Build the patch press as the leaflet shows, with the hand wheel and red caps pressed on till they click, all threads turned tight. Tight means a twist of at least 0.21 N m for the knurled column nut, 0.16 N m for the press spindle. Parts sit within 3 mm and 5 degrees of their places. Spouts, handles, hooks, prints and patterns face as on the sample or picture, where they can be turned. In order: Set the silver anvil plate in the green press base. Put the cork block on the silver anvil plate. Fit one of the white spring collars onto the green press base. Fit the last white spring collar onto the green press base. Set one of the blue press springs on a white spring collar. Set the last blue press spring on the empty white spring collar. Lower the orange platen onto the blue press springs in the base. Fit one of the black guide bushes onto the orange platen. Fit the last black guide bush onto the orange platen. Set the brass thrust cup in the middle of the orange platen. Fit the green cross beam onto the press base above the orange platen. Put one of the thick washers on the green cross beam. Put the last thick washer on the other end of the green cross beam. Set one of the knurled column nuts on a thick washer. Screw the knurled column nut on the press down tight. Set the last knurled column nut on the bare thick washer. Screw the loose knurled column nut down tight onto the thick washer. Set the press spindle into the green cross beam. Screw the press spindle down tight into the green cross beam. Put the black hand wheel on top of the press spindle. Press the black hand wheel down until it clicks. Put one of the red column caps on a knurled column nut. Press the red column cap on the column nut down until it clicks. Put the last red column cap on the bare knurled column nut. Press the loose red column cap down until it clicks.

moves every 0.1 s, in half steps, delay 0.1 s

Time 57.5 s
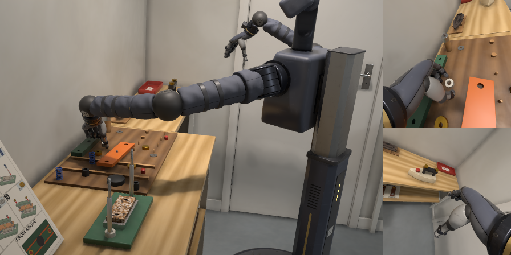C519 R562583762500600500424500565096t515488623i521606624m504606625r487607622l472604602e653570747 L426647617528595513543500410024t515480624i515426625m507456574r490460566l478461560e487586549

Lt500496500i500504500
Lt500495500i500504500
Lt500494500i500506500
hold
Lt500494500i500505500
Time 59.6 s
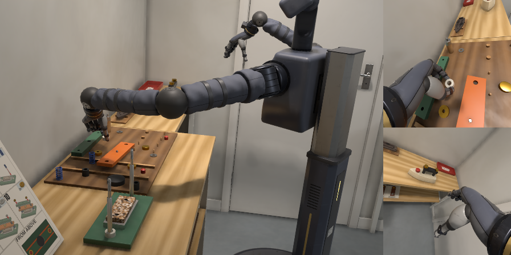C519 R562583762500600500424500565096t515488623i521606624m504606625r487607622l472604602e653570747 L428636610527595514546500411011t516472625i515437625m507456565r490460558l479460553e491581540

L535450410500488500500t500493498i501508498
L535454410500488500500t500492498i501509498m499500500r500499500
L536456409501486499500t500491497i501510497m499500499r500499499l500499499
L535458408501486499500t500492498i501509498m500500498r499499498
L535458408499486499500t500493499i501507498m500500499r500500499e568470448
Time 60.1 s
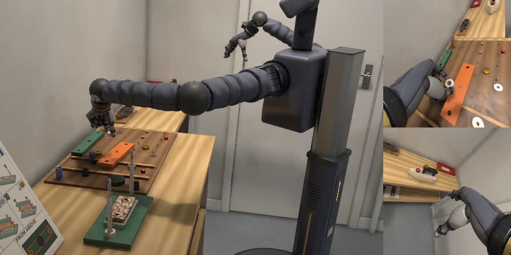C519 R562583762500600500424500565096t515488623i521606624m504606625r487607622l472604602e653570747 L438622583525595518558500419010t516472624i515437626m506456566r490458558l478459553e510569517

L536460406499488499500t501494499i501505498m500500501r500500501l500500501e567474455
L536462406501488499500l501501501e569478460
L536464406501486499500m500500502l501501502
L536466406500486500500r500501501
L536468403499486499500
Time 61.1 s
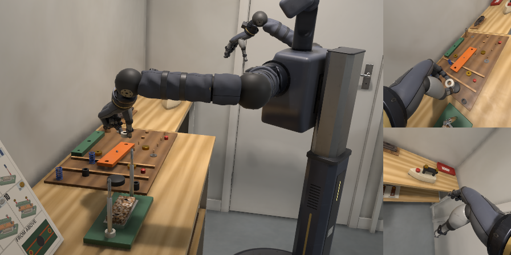C519 R562583762500600500424500565096t515488623i521606624m504606625r487607622l472604602e653570747 L458604532519595524577500436011t516472625i515437625m506456567r490459560l479460554e545559501

L527492425500490500500
L521502441500492500500
L515510462
L508512483500498500500
L503510494
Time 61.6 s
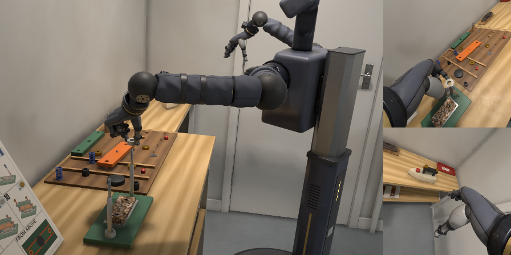C519 R562583762500600500424500565096t515488623i521606624m504606625r487607622l472604602e653570747 L464603516518595525582500442011t516472625i515437625m506456567r490459560l479460554e551560500

L500504500499498499500
L500500500
hold
hold
hold
L497506500
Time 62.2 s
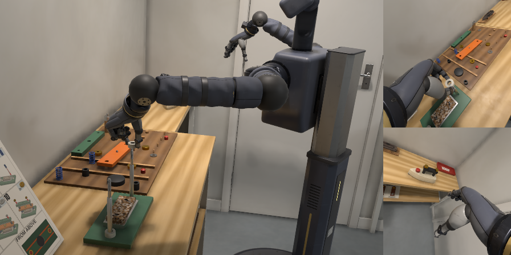C519 R562583762500600500424500565096t515488623i521606624m504606625r487607622l472604602e653570747 L464604516518595525582500443011t516472625i515437625m506456567r490459560l479460554e551560500

L496510502
L497514500
L500518500
L500528500
L500538500
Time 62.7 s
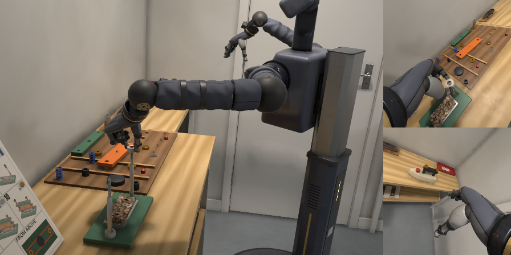C519 R562583762500600500424500565096t515488623i521606624m504606625r487607622l472604602e653570747 L463609516518595525582500443011t516472625i515437625m506456567r490459560l479460554e551562500

L500542500
L500538500
L500530500
L501526501
L501526501
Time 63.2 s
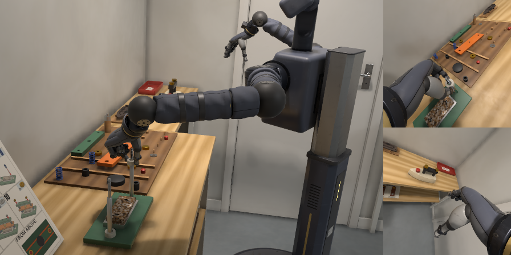C519 R562583762500600500424500565096t515488623i521606624m504606625r487607622l472604602e653570747 L463618516518595525582500443011t516472625i515437625m506456567r490459560l479460554e550565500

L500532500
L500544500
L500556500
L500560500e492516500
L499560499e486516501
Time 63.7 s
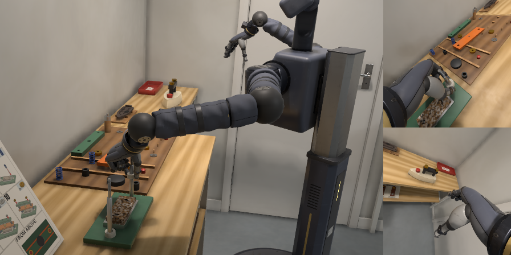C519 R562583762500600500424500565096t515488623i521606624m504606625r487607622l472604602e653570747 L463631516518595525582500443011t516472625i515437625m506456567r490459560l479460554e549569500

L500558500e489518501
L500552500e492518500
L500538500
L500526500
L500516500
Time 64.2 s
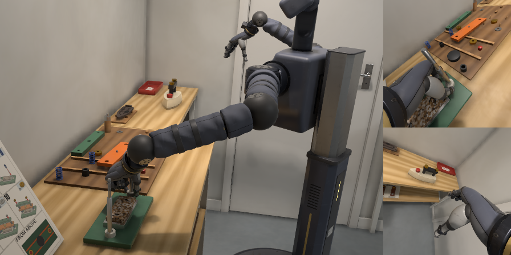C519 R562583762500600500424500565096t515488623i521606624m504606625r487607622l472604602e653570747 L463643516518595525582500443011t516472625i515437625m506456567r490459560l479460554e546573500

L500512500
L500506500
hold
L501502501t499494499
Lm500500501
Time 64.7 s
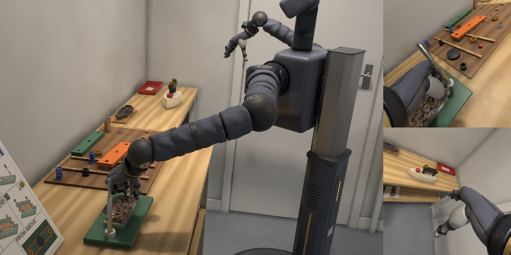C519 R562583762500600500424500565096t515488623i521606624m504606625r487607622l472604602e653570747 L463645516518595525582500443011t516472625i515437625m506456567r490459560l479460554e546574500

Lt500495499
Lt500498500i500502500m499500500
L500500500t501501500i500499500m500500499
Lt501502500i500498500
L500498500t500504500i500497500
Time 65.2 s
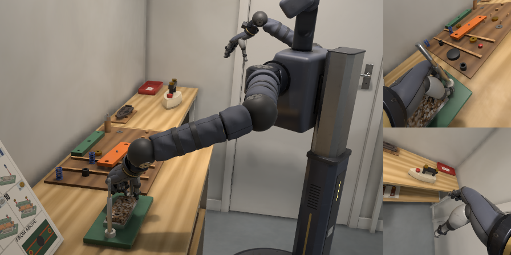C519 R562583762500600500424500565096t515488623i521606624m504606625r487607622l472604602e653570747 L463644516518595525582499443012t516473625i515435625m506456567r490459560l479460554e546574500

L500488500t500505500i500496500
L500476500t499505500i500494500m500500502r500500502l500500502
L501454499r500500503l500500503
L501434499m500500506r500500503
L501414501
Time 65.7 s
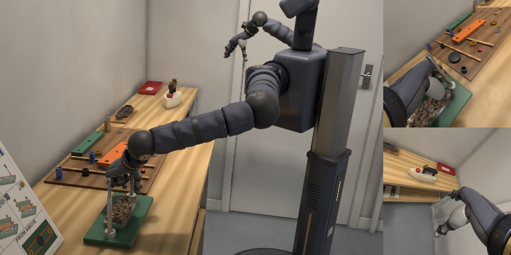C519 R562583762500600500424500565096t515488623i521606624m504606625r487607622l472604602e653570747 L463635516518595525582500443021t516479625i515429625m507456569r490459562l479460557e548570500

L500402503m500500505r500500502l500500502
L500402500t499500499m500500502
L500412500r500500502
L500428500l500501501
L500444500r500501501e500478503
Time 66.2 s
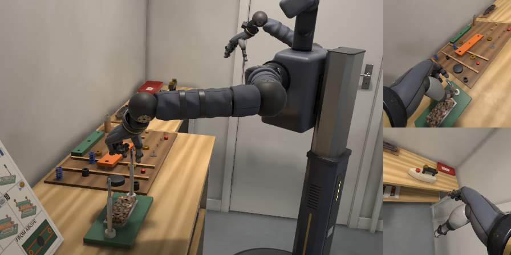C519 R562583762500600500424500565096t515488623i521606624m504606625r487607622l472604602e653570747 L463611516518595525582499443021t515479624i515428625m507456574r490459565l478460559e551563500

L500462500r500501501e496484502
L500478500e501492501
L500490500e497496500
hold
hold
